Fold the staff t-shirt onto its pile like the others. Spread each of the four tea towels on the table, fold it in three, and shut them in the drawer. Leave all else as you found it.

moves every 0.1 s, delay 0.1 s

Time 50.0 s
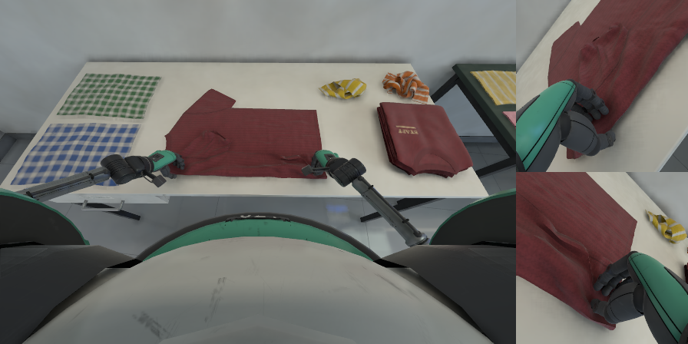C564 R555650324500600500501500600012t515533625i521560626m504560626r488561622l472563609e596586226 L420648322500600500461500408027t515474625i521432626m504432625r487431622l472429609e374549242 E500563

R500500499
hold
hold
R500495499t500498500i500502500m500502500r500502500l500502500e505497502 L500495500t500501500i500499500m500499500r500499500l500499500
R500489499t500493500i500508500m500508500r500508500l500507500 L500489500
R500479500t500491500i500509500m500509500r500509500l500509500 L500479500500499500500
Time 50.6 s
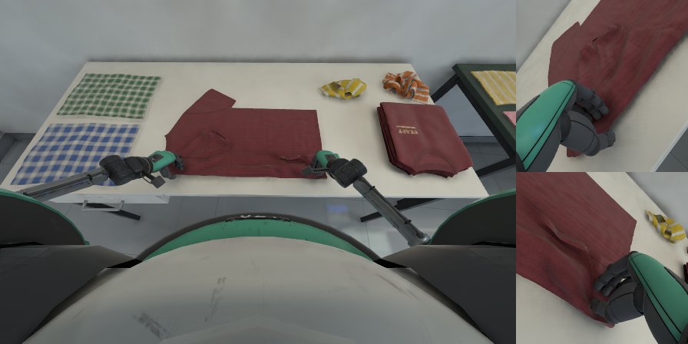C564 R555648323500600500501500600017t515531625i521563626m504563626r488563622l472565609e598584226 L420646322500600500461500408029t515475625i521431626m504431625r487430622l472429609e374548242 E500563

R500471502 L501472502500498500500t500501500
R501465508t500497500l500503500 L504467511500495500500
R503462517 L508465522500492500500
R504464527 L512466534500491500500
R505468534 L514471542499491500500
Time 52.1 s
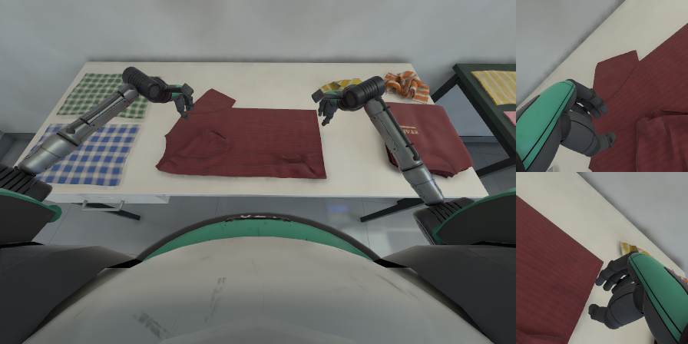C564 R558619366500600500500500600030t515524625i521569626m504569626r488570622l472572609e591583264 L433619375500600499493499400030t515476625i521431626m504431625r487430622l472428609e395566274 E500563

R502497536 L507498545501495500500
R501498532 L505498539501496501500
R500498523 L503499529501497501500
R500498514 L501500518501498500500
R500499506 L500500508
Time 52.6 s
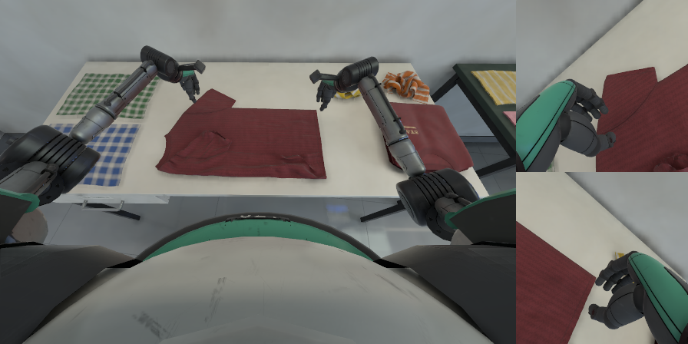C564 R558619380500600499500501600030t515524625i521570626m504569626r487570622l472572609e584579275 L436619393500600499499499400030t515476625i521431626m504431625r487430622l472428609e410564287 E500563

hold
hold
hold
hold
R501499500 L500499500
hold
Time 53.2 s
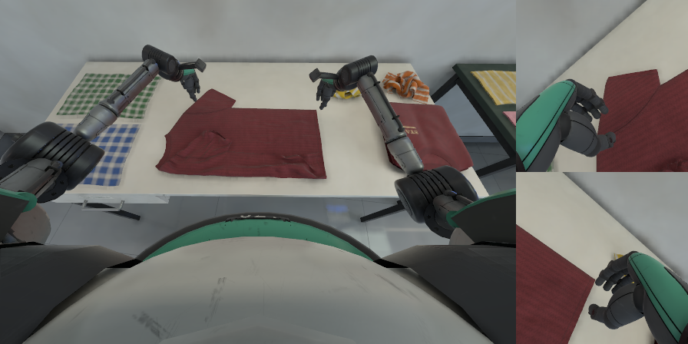C564 R558618381500600500500500600030t515524625i521570626m504569626r487570622l472572609e584579276 L436619393500600500499500400030t515476625i521431626m504431625r487430622l472428609e410564288 E500563

Re503504501 Le496502501
Re504507502 Le495505501
Re504510502 Le495509501
R500497500e503510503 Le495509501
Re503511503 L500498500e495510501
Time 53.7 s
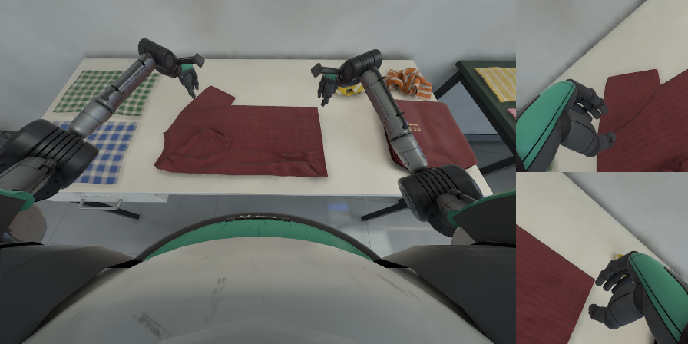C565 R558614380500600500500500600030t515524625i521570626m504569626r488570622l472572609e585578276 L436614393500600500499500400030t515476625i521431626m504431625r487430622l472428609e408563287 E500563

R500498500e503513504 Le495512502
Re503514505 Le494513502
Re503516505 Le494514503
Re503517506 Le494515503
Re503518507 L500498500e494516504
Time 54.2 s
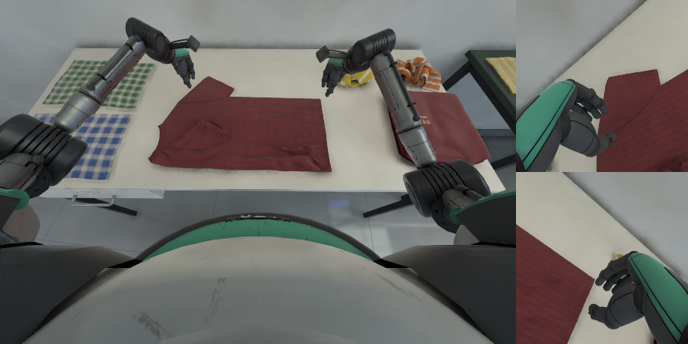C566 R558605378500600500500500600030t515524625i521570626m504569626r488570622l472572609e587577276 L436605390500600500499500400030t515476625i521431626m504431625r487430622l472428609e405560286 E500563

R500499499e504519507 Le494517504
Re504519508 Le494517505
Re504518509 Le494517505
Re503518509 Le494517506
Re502518510 Le495517506
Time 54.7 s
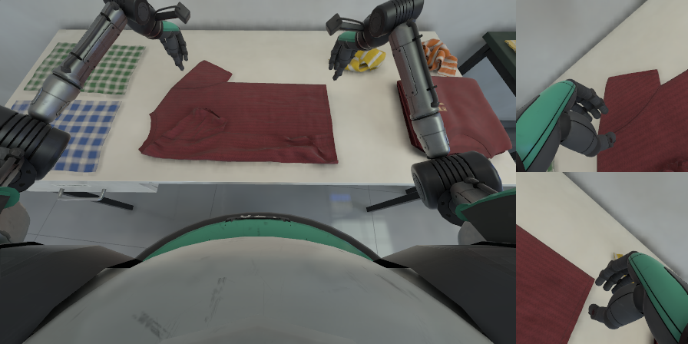C568 R559592374500600500500500600030t515524625i521570626m504569626r487570622l472572609e589574276 L436592387500600500500500400030t515476625i521431626m504431625r487430622l472428609e402557285 E500563

R499499499e502518510 Le496517506
Re502518510 Le496517507
Re502518511 Le496517507
Re502518512 Le496517508
R500500500500500499500e502518512 Le496517508
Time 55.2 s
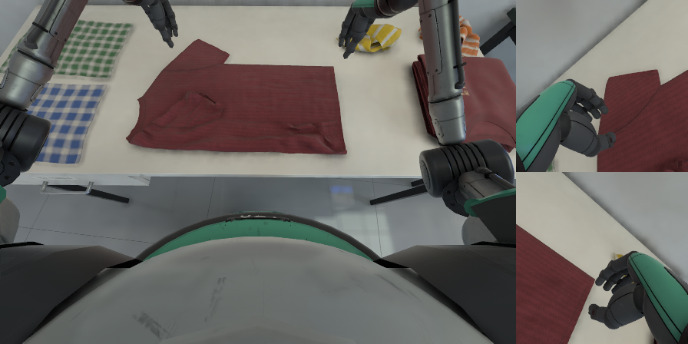C571 R558581370500600500500500600030t515524625i521570626m504569626r488570622l472572609e590570276 L436581382500600500499500400030t515476625i521431626m504431625r487430622l472428609e400553283 E500563

Re502518513 Le497517508
Re501518513 Le497518509
Re501518514 L500500500e497518509
R500500499e501518514 Le497518510
Re501517515 Le498518510
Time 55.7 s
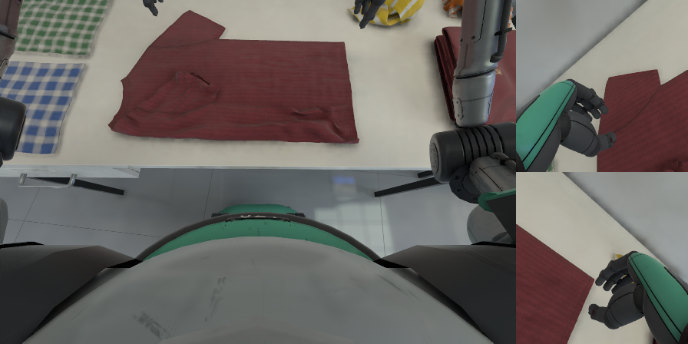C574 R559566364500600501500499600030t515524625i521570626m504569626r487570622l472572609e591566278 L436566377500600500499500400030t515476625i521431626m504431625r487430622l472428609e398549282 E500563

R500500500e500515513 L500500500e499515509
R500500500e500511511 Le499512507
Re500508508 Le499509506
R500501499e500508507 L500501499e500508505
Re500506505 Le500506504
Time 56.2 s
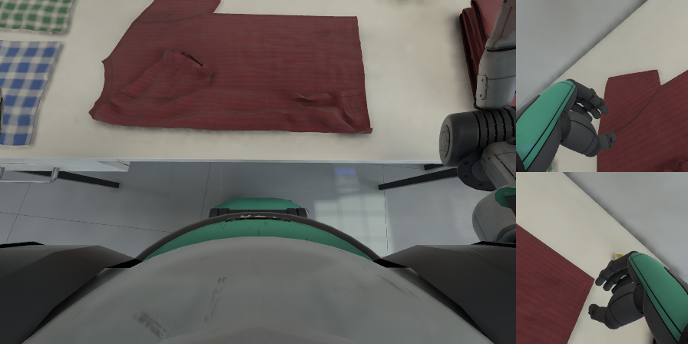C577 R559556359500600501500499600030t515524625i521570626m504569626r487570622l472572609e591562279 L436556372500600500499500400030t515476625i521431626m504431625r487430622l472428609e397546282 E500563

R500502500 L500502500
hold
hold
hold
hold
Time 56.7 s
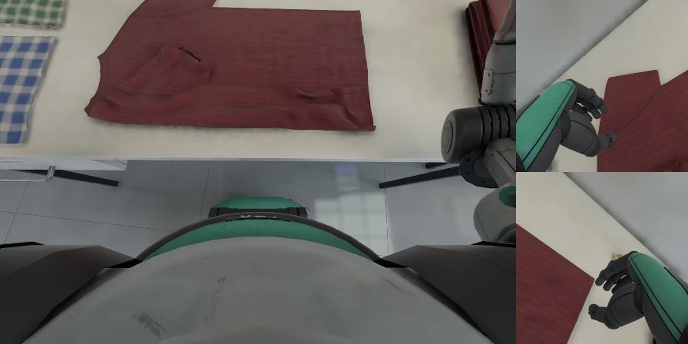C577 R559555359500600500500500600030t515524625i521570626m504569626r488570622l472572609e591562279 L436555372500600500499500400030t515476625i521431626m504431625r487430622l472428609e397545282 E500563

hold
hold
B502500500
B508500500
B515500500
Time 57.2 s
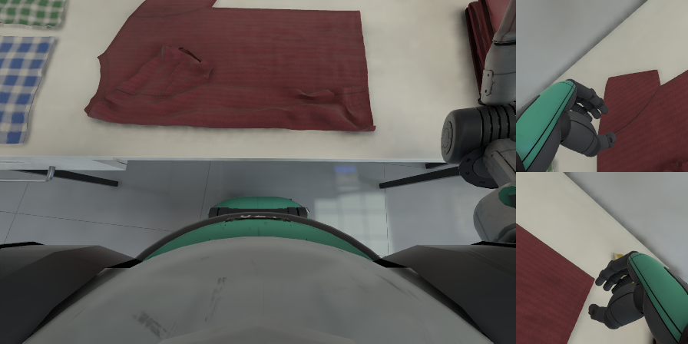C577 R559555359500600501500499600030t515524625i521570626m504569626r487570622l472572609e591562280 L436555372500600501499501400030t515476625i521431626m504431625r487430622l472428609e397545282 E500563

B520500500
B519500500
B512500500
hold
hold
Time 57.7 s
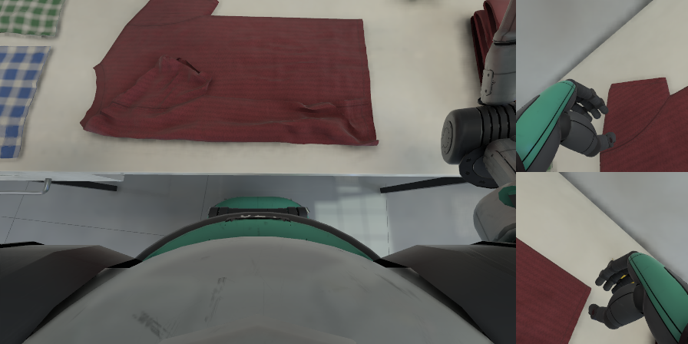C578 R559556359500600500500500600030t515524625i521570626m504569626r488570622l472572609e591562278 L436556372500600500499500400030t515476625i521431626m504431625r487430622l472428609e397545281 E500563

hold
hold
hold
hold
hold
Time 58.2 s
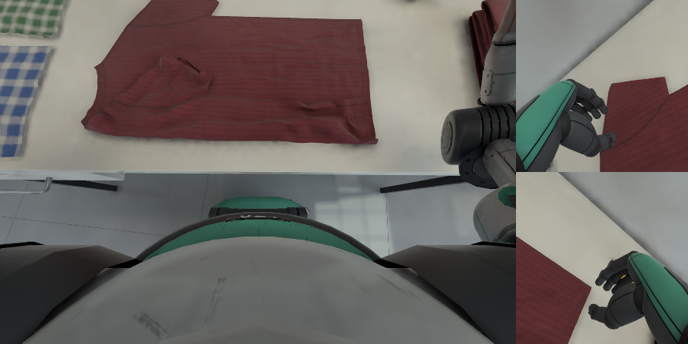C577 R559556359500600500500500600030t515524625i521570626m504569626r488570622l472572609e591562279 L436556372500600500499500400030t515476625i521431626m504431625r487430622l472428609e397545281 E500563

hold
hold
hold
R500500500 L500500500 E500496
E500476
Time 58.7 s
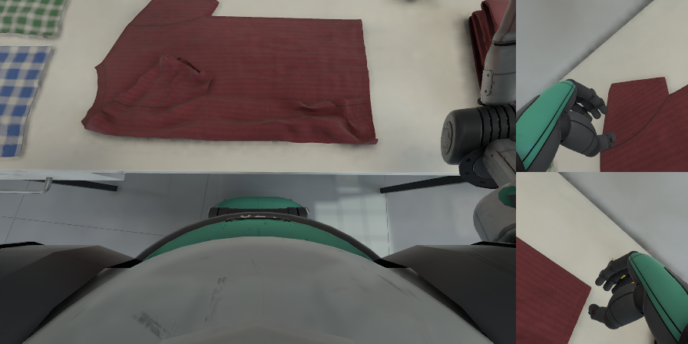C577 R559556359500600500500500600030t515524625i521570626m504569626r488570622l472572609e591562279 L436556372500600500499500400030t515476625i521431626m504431625r487430622l472428609e397545282 E500563

E500446
E500416
E500402
E500411
E500440
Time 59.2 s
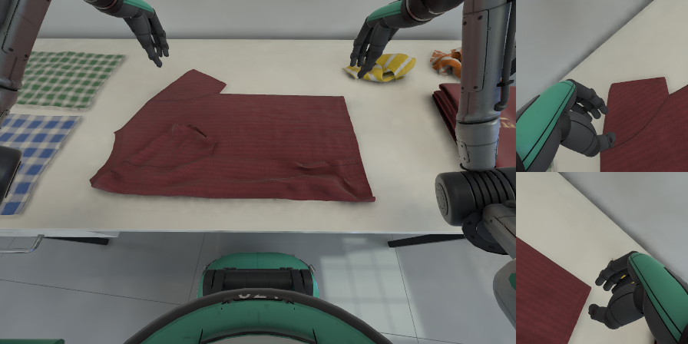C559 R558560352500600500500500600030t515524625i521570626m504569626r487570622l472572609e591567273 L436560365500600500500500400030t515476625i521431626m504431625r487430622l472428609e397550275 E500544

hold
hold
hold
hold
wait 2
R500501502 L501501506
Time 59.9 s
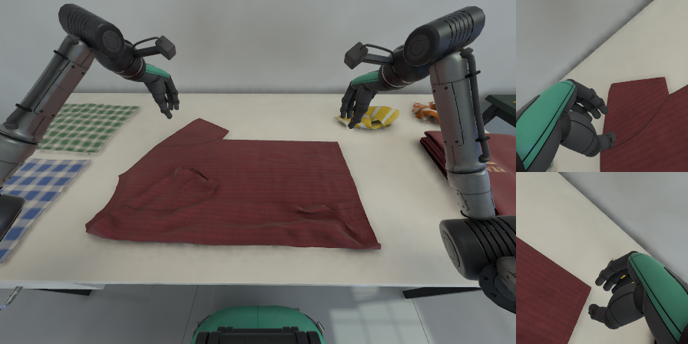C550 R558563350500600500500500600030t515524625i521570626m504569626r487570622l472572609e591570270 L436563363500600500500500400030t515476625i521431626m504431625r487430622l472428609e397553272 E500535

R501503504 L502503514500499500500
R502507509 L504508526
R502513512 L506513536500498500500
R502519514 L507519542500498500500
R502524515 L506524542501497501500
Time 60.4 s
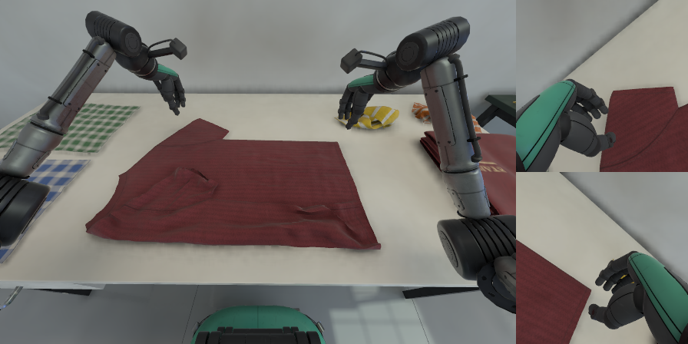C550 R559567354500600500500500600030t515524625i521570626m504569626r488570622l472572609e590570270 L438567374501600499502499400030t515476625i521431626m504431625r487430622l472428609e404552278 E500535

R503529514 L504529539501497501500
R502533512 L503532536501496500500
R501535509 L502534530501496500500
R501536508 L501534524501496500500
R501529505 L500528516
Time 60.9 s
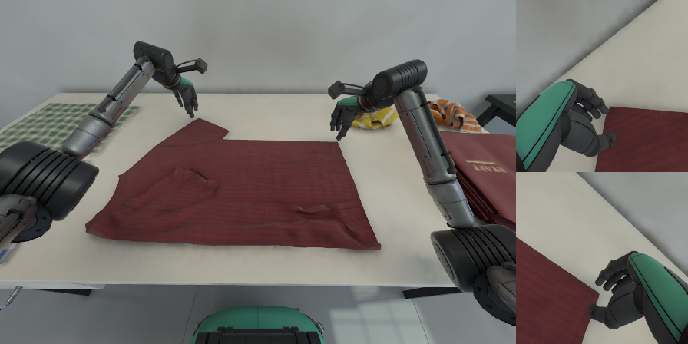C550 R560583360500600500500500600030t515524625i521570626m504569626r488570622l472572609e589574267 L439583392500600499507499400030t515476625i521431626m504431625r487430622l472428609e420550287 E500535

R501519503 L500519510501498500500
R501508501 L500509505
R500503500
hold
hold
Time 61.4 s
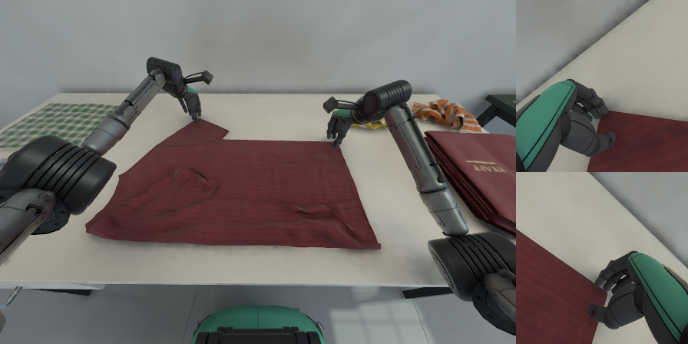C550 R560591361500600500500500600030t515524625i521570626m504569626r487570622l472572609e588577265 L439590396500600500510500400030t515476625i521431626m504431625r487430622l472428609e426549289 E500535

hold
hold
R500498499
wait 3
R500501500 L500501499
R500503500 L500503499
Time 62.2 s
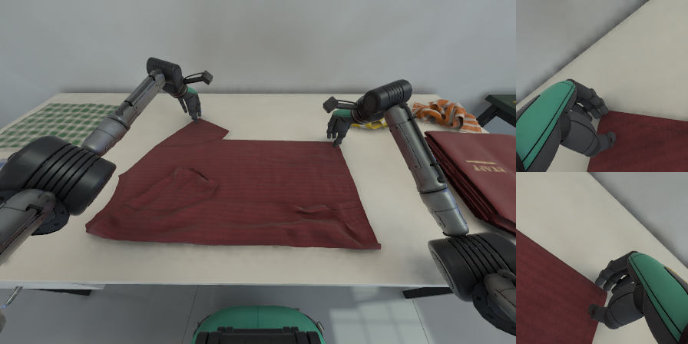C550 R560590361500600500500500600030t515524625i521570626m504569626r487570622l472572609e589577265 L439590396500600500510500400030t515476625i521431626m504431625r487430622l472428609e426549289 E500535

R500507500 L500506499
R500509500 L500508499
R500511500 L500510498
R500510500 L500509498
R500508500 L500508498
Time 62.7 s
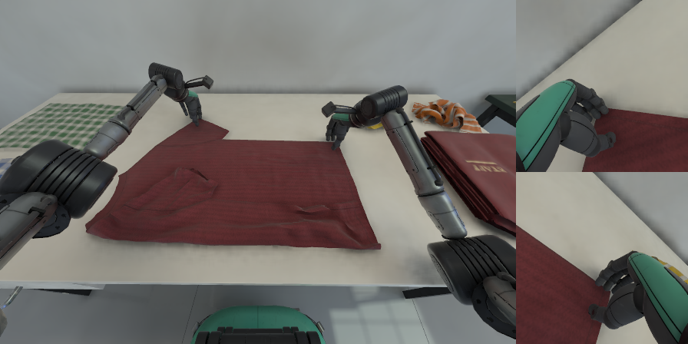C550 R560594361501600500500500600030t515524625i521570626m504569626r487570622l472572609e588578264 L439593396500600500510500400030t515476625i521431626m504431625r487430622l472428609e426551288 E500535

R500505500 L500505499
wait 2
R500502500
hold
Rt500504500i500495500m500497500r500497500l500497500 Lt500496500i500503500m500503500r500503500l500503500
Rt500506500i500493500m500494500r500494500l500495500 Lt500494500i500506500m500505500r500505500l500505500
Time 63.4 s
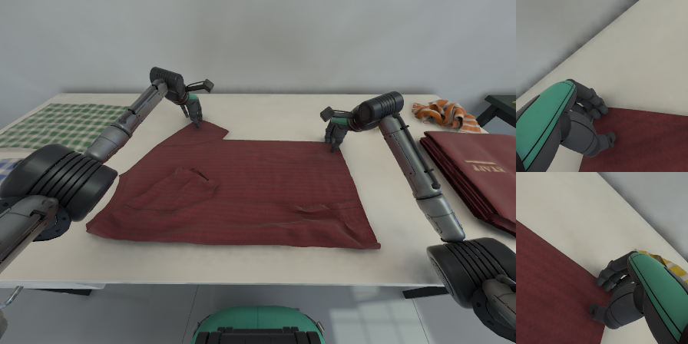C550 R560596362500600500500500600030t515525624i521569626m504569626r487570622l472572609e588579264 L439595396500600501510501400030t515475625i521431626m504431625r487430622l472428609e425552288 E500535

Ri500493500l500495500 Lm500505500r500505500l500505500
Rt500505500i499493500m500494500r500494500l500495500 Lt500494500i500506500m500505500r500505500l500506500
Rt500505500i499493500m500494500r500494500l500495500 Lt500495500i500506500m500505500r500505500l500506500
Rt500505500i500492499m500494500r500494500l500495500 Lt500494500i500506500m500505500r500505500l500506500
Rt500506500i500492499m500494500r500494500l500495500 Lt500493500i500506500m500505500r500505500l500506500
